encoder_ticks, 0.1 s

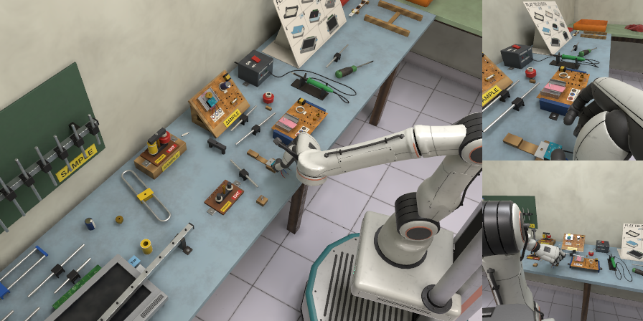R joints -9 -13 134 -78 75 135, 501 -124 72, 53 -17 -83, -28 -96 2, 27, tips 23 32 155, 23 101 157, 9 62 105, -14 57 94, -30 56 85. Torso joints 270. Base. Camera 352 851 1257, 18 -60 -78, -96 -29 1
1943,1899,3573,1165,2897,3585,27,23,32,155,23,101,157,9,62,105,-14,57,94,-30,56,85,270,0,0,2048

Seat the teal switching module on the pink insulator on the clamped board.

1975,1866,3588,1156,2857,3472,30,22,31,157,23,102,159,9,62,105,-15,57,94,-30,56,85,270,0,0,2048
